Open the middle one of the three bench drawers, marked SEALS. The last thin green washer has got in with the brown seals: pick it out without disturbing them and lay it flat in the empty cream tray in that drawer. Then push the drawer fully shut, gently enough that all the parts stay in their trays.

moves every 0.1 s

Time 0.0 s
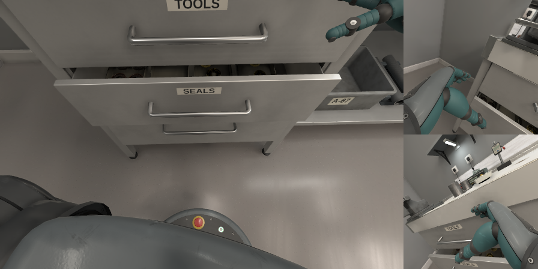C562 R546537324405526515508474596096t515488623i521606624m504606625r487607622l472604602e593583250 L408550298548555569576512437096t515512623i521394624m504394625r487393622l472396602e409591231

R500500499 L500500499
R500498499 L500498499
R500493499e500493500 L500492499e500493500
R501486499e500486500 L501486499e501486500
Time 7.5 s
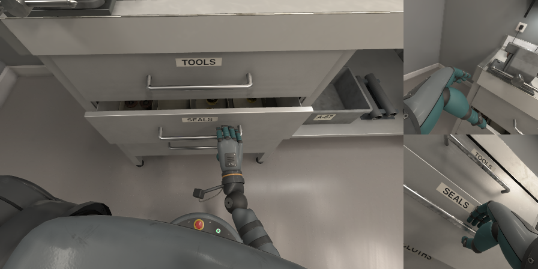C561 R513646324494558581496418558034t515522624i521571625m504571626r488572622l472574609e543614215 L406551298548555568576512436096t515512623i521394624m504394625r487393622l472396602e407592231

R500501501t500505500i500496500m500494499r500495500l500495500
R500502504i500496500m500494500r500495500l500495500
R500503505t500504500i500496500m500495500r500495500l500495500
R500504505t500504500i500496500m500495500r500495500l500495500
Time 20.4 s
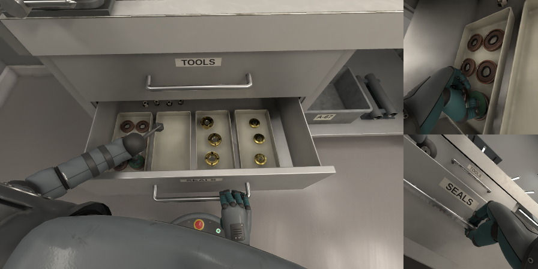C562 R514648276494564576495423564000t515541623i521550623m507546623r488548621l472557609e552599180 L431670314496598479576490436012t518472606i518434608m506456574r490460566l479461560e409595263

L498499502
Ri498487494
Rl502494498
Ri497488494 L500500499
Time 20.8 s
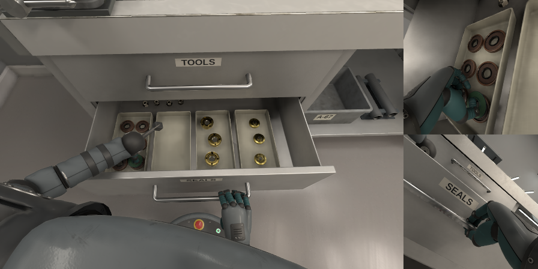C562 R514648276494564576495423564000t515541623i525550624m507546623r488548620l472556609e552599180 L431670315496598479576490436012t518472606i518434608m506456574r490460566l479461560e409595263

Rt502538478
Rl503494498
Ri497487494 Lt500497500i500503500
L501500499502500502500t500495500i500506500
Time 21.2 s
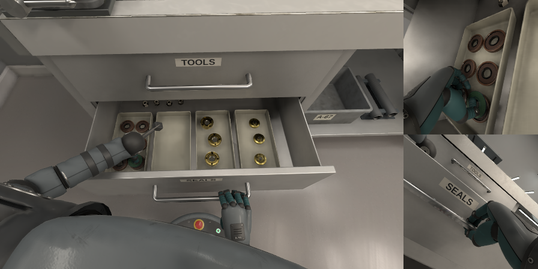C562 R514648276495564576495423564000t515541623i525550624m507546623r488548620l472556609e552599180 L431670315495598479576490436010t518471606i518436608m506456574r490460566l479461560e409595263

Ri496488494l503495498 L501501498503500504500
Rt502538478i494489495 L501501498501500502500
Ri495488494 L501501498499500498500t500498500
Ri499485493 L500501499497500496500t500498500
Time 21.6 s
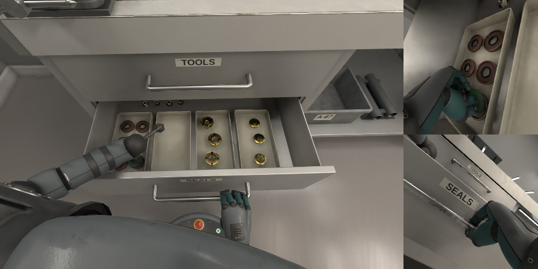C561 R514648276494564576495423564000t515541623i518550624m507546623r488548620l472557609e552599180 L431670314495598480576491436004t517467606i518440608m506457574r490460566l479461560e409595263

Rt504537478i500481489l503496498 L500501499496500495500t501500499i501504498m500500499r500500499
L501501499495500494500t501497499i502508497m500500497r500500497l500500497e495494504
L501501498494500493500t501495498i502509496m500500497l501500497
Ri499482490l502497499 L501501498495500494500i501506498m500500497r500500497
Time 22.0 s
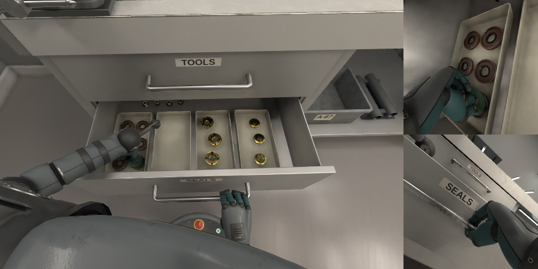C562 R514648276494564576495423564000t515541623i521549623m507546623r488548620l473557608e552599180 L432670314504596472575479437000t518466605i519444606m506457571r490460563l479461557e407593264

Lt500497499i500504499m500500497r500500497l501499497
Rr500497499 L501500498499500499500t500498500i500502500m500500497
L501500498500500500500t500499500m500500497r500500497l500500498
L501500499503500504500r500499498l500499499
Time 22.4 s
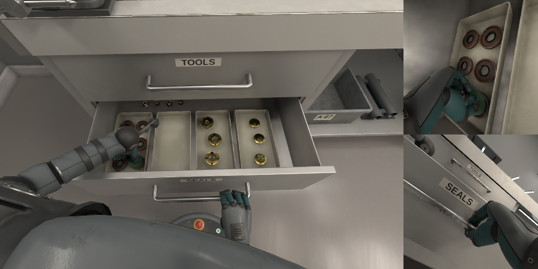C562 R514648276494564576495423564000t515541623i521549623m507546623r488548621l473557608e552599180 L432670313505596471575478438000t517466606i519444607m506456567r490460560l479460554e407593264

L501500499507500508500i500502500r500499500
L500499499508500510500m500500502r500499501l500500501
L500499499508500510500r500500502l500501502
L500500499506500506500m500500503r500500502l500501502
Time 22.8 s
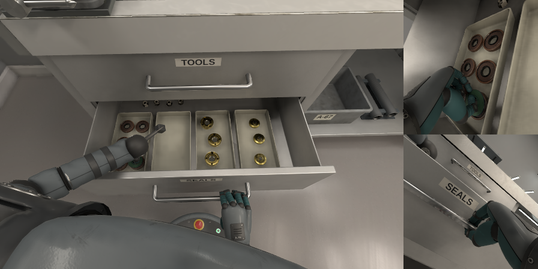C562 R514648276494564576495423564000t515541623i521549623m507546623r488548621l473557608e551599180 L432670314492598482577495436001t517466606i519443608m506457569r490459561l479460555e409595263

Lr500500502l500501502
Lm500500502r500500502
Lt500500501m500500502l501500501
Rt504537478i498481489r501496498 Ll501500501
Li500502499r500500501
Lt500498499i500503498
L500501499t501496498i501505497m500500498r499500498l500499499
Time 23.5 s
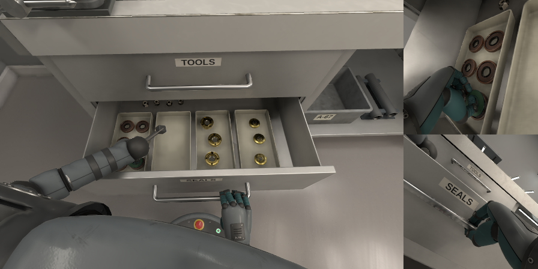C562 R514648276494564576495423564000t515541623i521549623m507546623r488548621l473557608e551599180 L432670314491598483577496436001t517466606i519444608m506457572r490459564l479461558e410596263

L501501498m500500497l500500498
Li501505498m500500497r500500497l500500498
L500500499m500500497r500500497l500500498
Lm500500497l501499498
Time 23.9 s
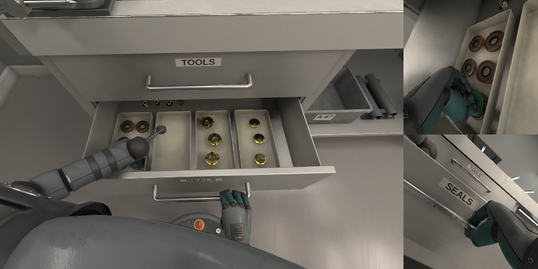C562 R514648276494564576495423564000t515541623i521549623m507546623r488548621l473557608e551599180 L432670314491598483577496436000t518465606i519445608m507457568r490459560l479460555e410596263

Lm500500497r500499497l501499498
L500499499m500499498l500499498
Rt505537479i498480489l501497499 Lm500499498
L500498499r500499499
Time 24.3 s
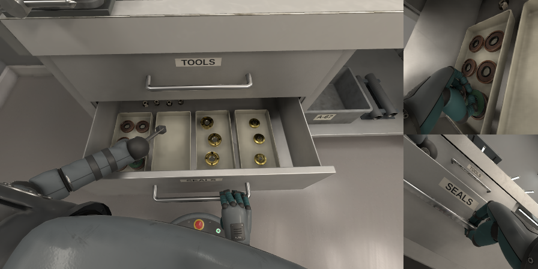C562 R514648276494564576495423564000t516541623i521549623m507546623r488548621l473557608e552599180 L432669314491598483577496436000t518466606i519445607m507456565r490458558l478459553e410596263

L500497499t500496498
L500495500
Ri498479488 L500495500
L500496500
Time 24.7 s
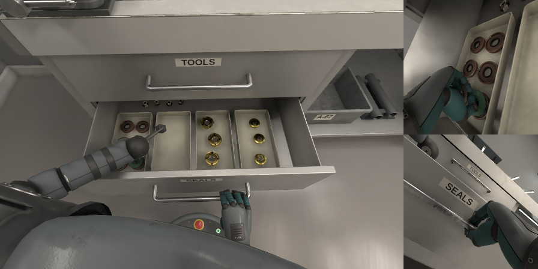C562 R514648276494564576495423564000t516540623i521549623m507546623r488548621l473557608e552599180 L432668314491598483577496436000t518466606i519446607m507456564r490458558l478459553e409595263

hold
hold
L500500499
hold
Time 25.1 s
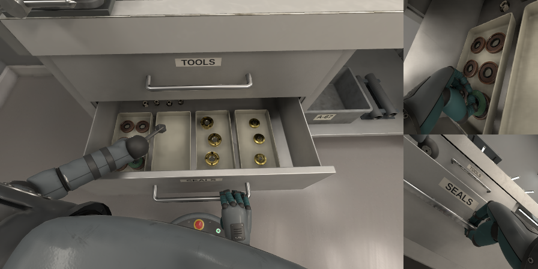C562 R514648276494564576495423564000t516540623i521549623m507546623r488548621l473557608e552599180 L432668314491598483577496436000t518466606i519446607m507456564r490458558l478459553e409595263

hold
Ri498478487
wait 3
L500497499
L501493499
